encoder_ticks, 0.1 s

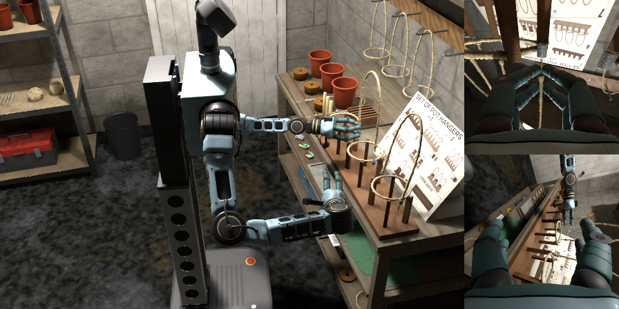R joints -7 52 -1 102 118 -78 -74, 391 -216 927, 4 92 -38, 20 37 91, 112, tips 19 -66 131, 19 66 131, -19 66 131, -19 -66 131. L joints -9 8 -13 104 34 -4 -115, 565 132 924, 96 -28 1, 28 96 -4, 0, tips 18 8 130, 19 -9 130, -19 -10 131, -19 9 131. Torso joints 712. Base. Camera 129 -1356 1931, -2 81 -59, 100 -2 -7
1971,2643,2034,3213,3395,1159,1203,112,19,-66,131,19,66,131,-19,66,131,-19,-66,131,1949,2142,1899,3236,2430,2007,734,0,18,8,130,19,-9,130,-19,-10,131,-19,9,131,712,0,0,2048

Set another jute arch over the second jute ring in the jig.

1971,2643,2034,3213,3395,1159,1203,112,19,-66,131,19,66,131,-19,66,131,-19,-66,131,1949,2142,1899,3236,2430,2007,734,0,18,6,130,19,-8,130,-19,-9,130,-19,8,130,712,0,0,2048
